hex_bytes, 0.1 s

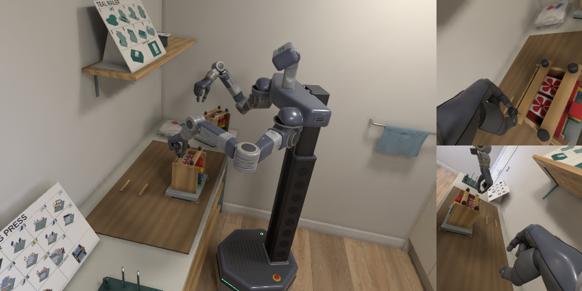R -41 669 1764, -16 97 -21, -59 -26 -76, 18, tips 15 24 124, 15 70 126, 7 44 74, -10 40 66, -21 39 59. L -112 773 1292, 3 100 -3, 74 -4 -67, 4, tips 15 -34 124, 15 -61 125, 7 -45 63, -10 -43 56, -22 -41 51. Base. Camera 1024, 5 48 88, 100 -9 0

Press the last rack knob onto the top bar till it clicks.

800800800800800800D1D8008008008008008008008008008008008008008008007F67FF84B800800800FFF800800800800800800800800800800800800800800800800800800
